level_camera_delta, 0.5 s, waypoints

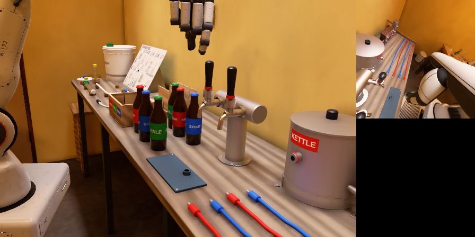R 50 76 856, 0 100 0, 24 0 -97, 48, tips 21 19 176, 21 115 178, 9 62 105, -14 57 94, -30 56 84. Base. Camera 467, 0 31 95, 100 -1 0

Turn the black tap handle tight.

done
